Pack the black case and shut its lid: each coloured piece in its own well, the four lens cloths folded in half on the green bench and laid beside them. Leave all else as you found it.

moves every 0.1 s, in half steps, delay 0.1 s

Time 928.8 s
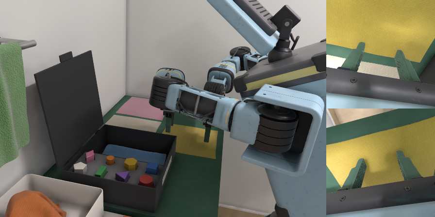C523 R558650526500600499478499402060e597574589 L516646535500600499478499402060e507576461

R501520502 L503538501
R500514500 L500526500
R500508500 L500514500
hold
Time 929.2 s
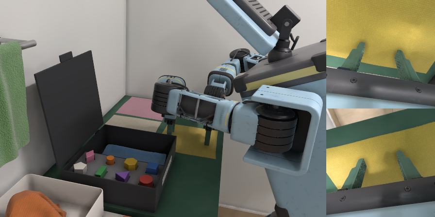C523 R558653526500600499478499402060e597576589 L517652535500600500478500402060e508580462

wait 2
L500502500
R500504500 L500504500
R500506500 L500506500
R500506500 L500508500
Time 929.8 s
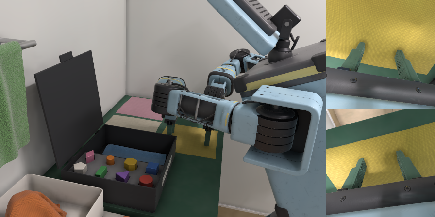C523 R558654526500600499478499402060e597577589 L517653535500600500478500402060e508580462

R500506500 L500508500
R500506500 L499508498
hold
L500508500
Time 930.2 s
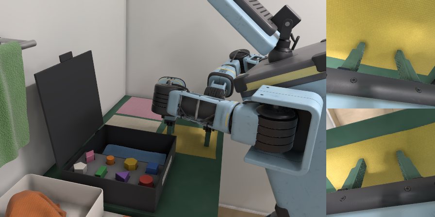C523 R558655526500600500478500402061e597577588 L517653536500600500478500402060e508581461

hold
R500506500498500501497
R500506500498500501509
hold
hold
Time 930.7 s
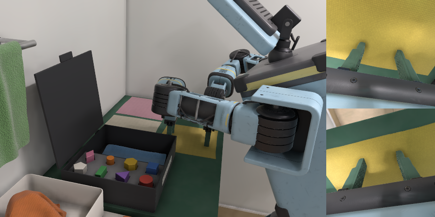C523 R558655526500600500478500402059e597577588 L517653536500600500478500402059e508581461

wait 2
R500504500499500498490 L500508500500500500490
R500504500499500498490 L500508500500500500490
R500506500498500501490 L499506498498500501492
R500506500498502501494 L500506500
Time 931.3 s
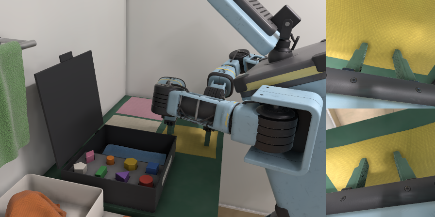C523 R558655526501600500478500402050e597577588 L517653535500600500478500402050e508581461

R500504500
hold
R499504498498500501490 L499506498500500500490
R499506498498500501490 L499508498500500500490
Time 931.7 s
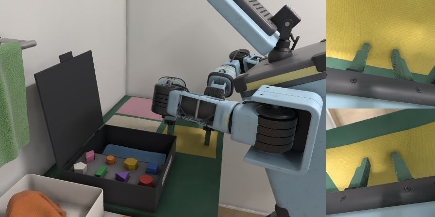C523 R558655526500600500478500403043e597577588 L517653536500600501478500403038e508581461

R499506498500500500490 L499506498497500499495
R499504498500500500490
L499508498
L501508497500500500500
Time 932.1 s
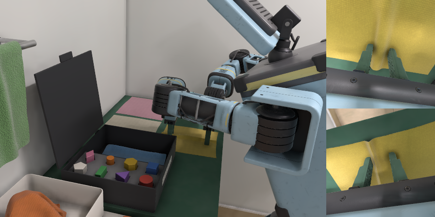C523 R558655526500600500478500402031e597577588 L517653536500600500478500403030e508581462

R500506500
L499506498
R500506500497500499490 L499506498498500501490
R500506500497500499490 L499508498498500501490
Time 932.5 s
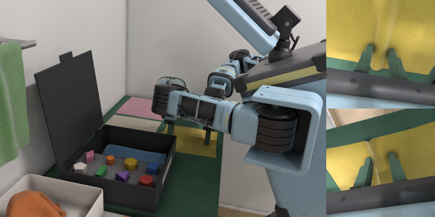C523 R558655526500600500478500402025e597577588 L517653536500600500478500403029e508581462

R500504500500500500491 L501508497500500500490
hold
hold
R500506500 L499506498
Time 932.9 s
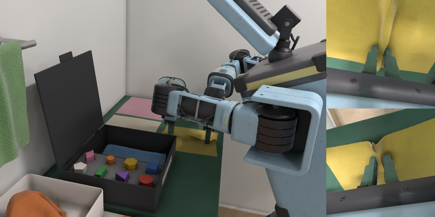C523 R558655526500600500478500402014e597577588 L517653536500600501478501403013e508581461

R500506500498500501493 L499506498497500499493
R500506500498500501493 L499506498497500499493
L499508498500500500495
R501504497499500498500 L499508498500500500495
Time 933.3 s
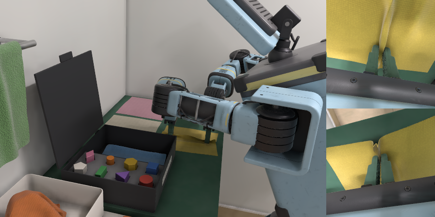C523 R558655526500600500478499402005e597577589 L517653536500600500478500403010e508581461

L499506498500500500495
hold
R502506499
R502506499500500500495 L499508498
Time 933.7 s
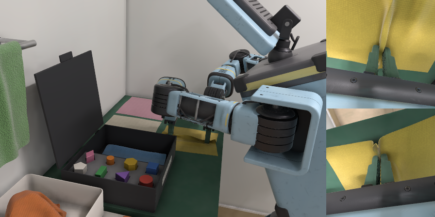C523 R558655526500600500478500402004e597577588 L517653536500600501477501403010e508581461

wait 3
L499506498
hold
hold
R502504499499500498516 L499506498498500501510
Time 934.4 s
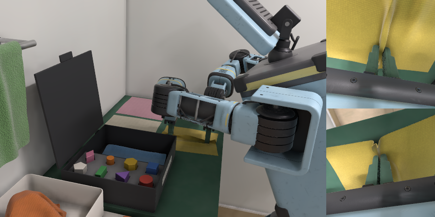C523 R558655526500600500478500402002e597577588 L517653536500600501477501403010e508581461

L499506498498500501509
R500504500
L501506502500498500497
L501506502499498498491
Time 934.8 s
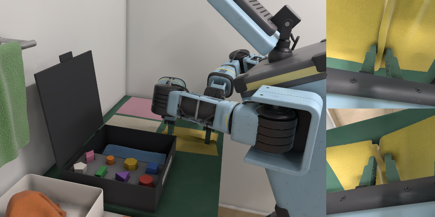C523 R558655526501600500478500402018e597577588 L517653535500600500478500402016e508581461

hold
R501506502500500500511 L499506498500500500517
hold
hold
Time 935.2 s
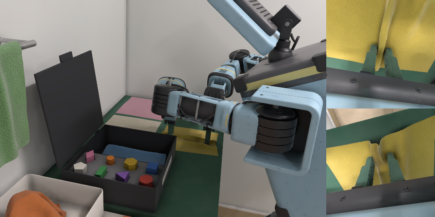C523 R558654525500600499478500402028e597577588 L517653535500600500478500402027e508581461

R500504504
R500504504500502500510 L501506502498500501511
hold
R502506504
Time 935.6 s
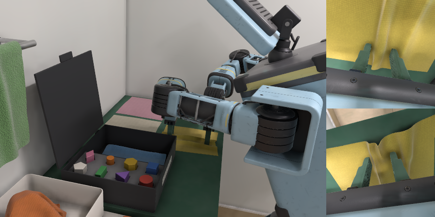C523 R558654525500600500478500402037e597577588 L517653535500600500478500402037e508581461

hold
R502506504500500500512 L501506502500500500512
hold
R500504504
hold
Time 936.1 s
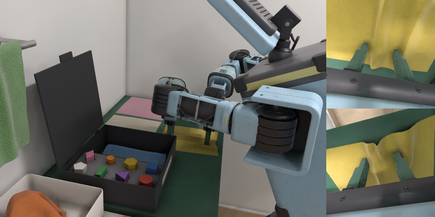C523 R558654525500600500478500402048e597577588 L517653535500600500478500402048e508581461

R500506504500500500512 L502506504499500498512
hold
L501504502
L501506502
R502504504
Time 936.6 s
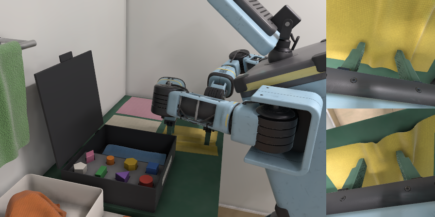C523 R558654525500600500478500402060e597577588 L517653535500600500478500402059e508581461

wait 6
L501500502
L501498502
L501494502500500500500
L500490500501502502494
L497490495501502502495
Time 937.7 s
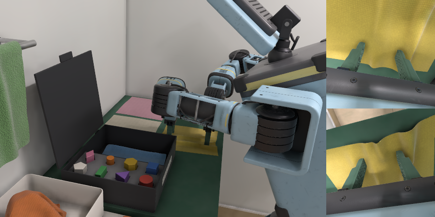C523 R558654525500600500478500402060e597577588 L517652535500600500478500402059e507580461

L497494490500500500500
L498502492
L500508496
L499510498
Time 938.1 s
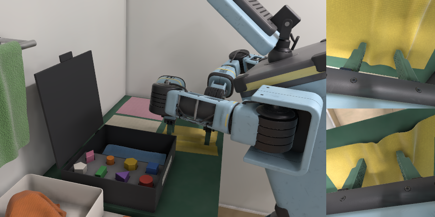C523 R558654525500600500478500402060e597577588 L517652534500600500478500403055e506580459

hold
L500504500
hold
hold
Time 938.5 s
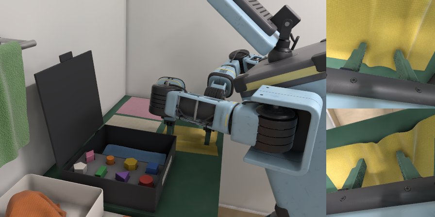C523 R558654525500600500478500402060e597577588 L516653533500600500478500403055e506581459

hold
L500502500
R502506504 L500504500
L500506500
L499508503
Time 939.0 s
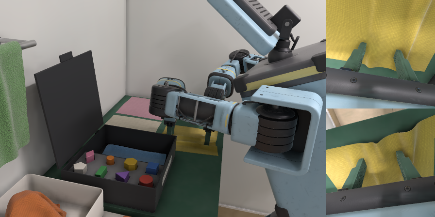C523 R558654525500600500478500402059e597577588 L517653533500600500478500403055e506581459

L499510503
hold
L500508500
hold
L499506503
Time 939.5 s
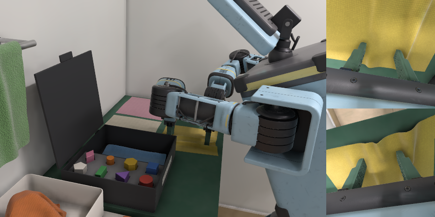C523 R558654525500600500478500402059e597577588 L517653533500600501478501403055e506581459

hold
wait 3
L500508500502500499500
hold
R502506504501500497500 L501506502
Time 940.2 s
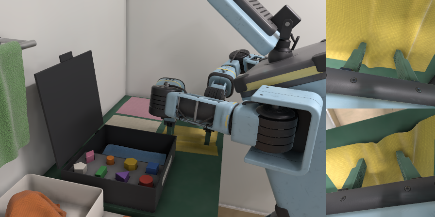C523 R558654525500600500478500402059e597577588 L517653533500600501477501403055e506581459

hold
hold
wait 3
R502506504500502500500 L500508500500500500500
hold
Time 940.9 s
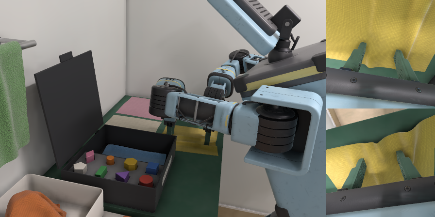C523 R558655526500600500478500402060e597577588 L517653533500600501477501403055e506581459

R502508504
hold
hold
R502508504499500498490 L500508500500500500490
R502506504500500500490 L500508500500500500490
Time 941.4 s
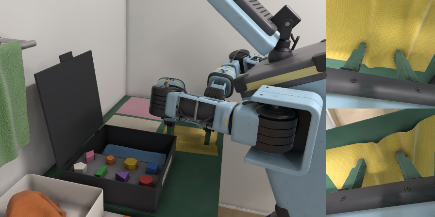C523 R558655526500600500478500402056e597577588 L516653533500600501478501403053e506581459

hold
hold
R501506502499500498492 L501508502500500500493
hold
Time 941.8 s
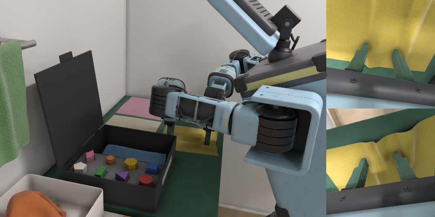C523 R558655526500600500478500402044e597577588 L517653533500600501478501403046e506581459

hold
hold
R500506500500500500491 L500508500500500500491
hold
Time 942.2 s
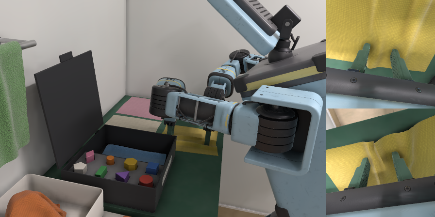C523 R558655526500600500478500402036e597577588 L517653534500600501478501403033e506581459

hold
hold
R501508502500502500492 L500508500500500500492
hold
R501506502
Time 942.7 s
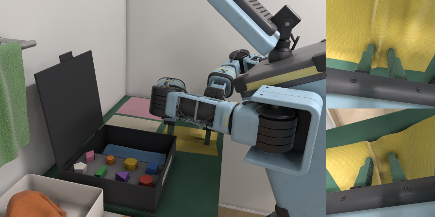C523 R558655526500600500478500402029e597577588 L517653534500600501477501403026e506581459

hold
R501506502499500498490 L500508500500500500492
R501506502500500500490
R500506500500500500500
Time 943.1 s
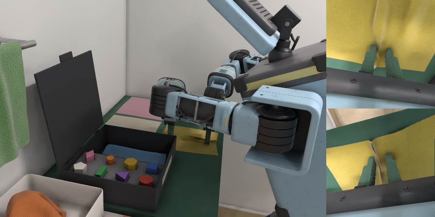C523 R558655526500600500478500402020e597577588 L517653533500600501477501403020e506581459

R498500501 L498500501
hold
hold
R500500500500500500503
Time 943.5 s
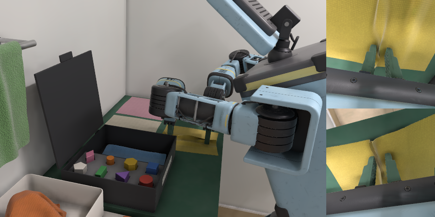C523 R558654526500600500478500402019e597577588 L516653534500600501477501403018e506581459

hold
R500502500500500500497
hold
L502502499
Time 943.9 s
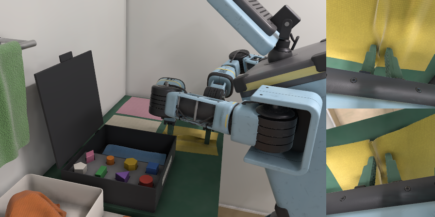C523 R558654526500600500478500402019e597577588 L516653534500600501477501403018e506581459

R500504500500500500503 L502504499
L500506500
R501504502500500500492 L500508500500500500494
R501506502
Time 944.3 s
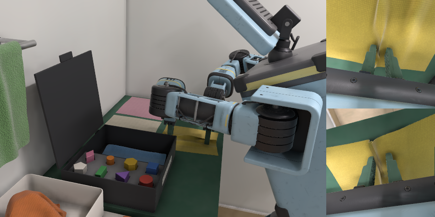C523 R558655526500600500478500402014e597577588 L516653534499600501478501403017e506581459

R500506500500500500497 L500506500
hold
R501504502500500500488 L500506500500500500493
L500506500500500500493
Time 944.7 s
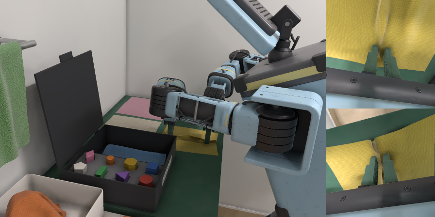C523 R558655526500600500478500402002e597578588 L516653534499600501478501403004e506581459

hold
hold
R500506500
hold
hold
R500504500
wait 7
R500506500
hold
R500504500
hold
hold
hold
hold
hold
hold
R500506500
hold
R500504500
hold
hold
hold
hold
hold
R500506500
hold
R500504500
hold
hold
hold
hold
hold
R500506500
hold
R500504500
hold
hold
hold
hold
hold
R500506500
hold
R500504500
hold
hold
hold
R500500500 L499502498
R502496499 L499498498
R501490497 L499490498497500499500
